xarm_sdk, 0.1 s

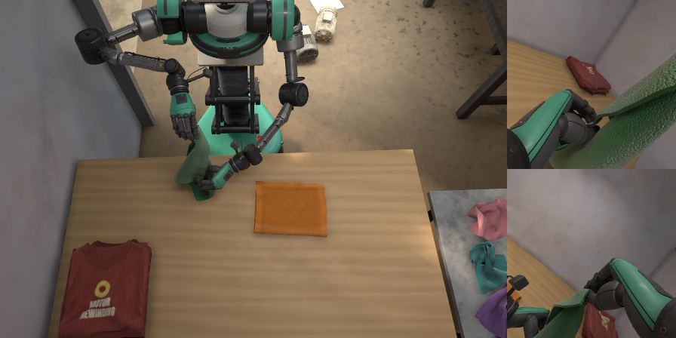R 545 -101 1151, 64 14 -76, 74 18 65, 0, tips 14 37 125, 22 51 126, 3 50 126, -13 47 122, -28 49 110. L 596 -119 935, -22 -92 -34, -97 23 0, 10, tips 15 -33 125, 21 -58 126, 4 -59 126, -13 -58 122, -28 -61 109. Base. Camera 1113 79 2176, -40 1 -92, 2 100 0
right.set_servo_cartesian([545.5, -100.8, 1150.8, 139.2, 0.8, 103.0])
right.set_gripper_position(0)
right.move_thumb(14.3, 37.0, 125.4)
right.move_index(21.7, 51.3, 126.0)
right.move_middle(3.3, 49.9, 126.1)
right.move_ring(-12.7, 47.3, 121.8)
right.move_little(-27.8, 49.2, 109.6)
left.set_servo_cartesian([596.3, -119.0, 934.5, -179.5, -70.1, -103.8])
left.set_gripper_position(88)
left.move_thumb(15.4, -33.4, 124.9)
left.move_index(20.7, -57.8, 126.0)
left.move_middle(4.2, -58.9, 125.7)
left.move_ring(-12.7, -58.5, 121.9)
left.move_little(-28.1, -60.9, 109.3)
base.move(0.0, 0.0, 0.0)

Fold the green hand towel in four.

right.set_servo_cartesian([545.4, -100.7, 1151.0, 139.2, 0.8, 102.9])
right.move_thumb(16.5, 56.0, 118.4)
right.move_index(20.2, 40.6, 122.1)
right.move_middle(4.3, 44.8, 123.8)
right.move_ring(-12.7, 48.0, 121.7)
right.move_little(-27.6, 49.6, 109.6)
left.set_servo_cartesian([592.5, -119.1, 935.1, -179.4, -70.1, -103.9])
left.set_gripper_position(0)
left.move_thumb(15.4, -39.4, 123.9)
left.move_index(20.7, -50.8, 125.0)
left.move_middle(4.2, -52.9, 124.7)
left.move_ring(-12.7, -52.5, 121.8)
left.move_little(-27.1, -54.9, 109.3)
base.move(0.0, 0.1, 0.0)
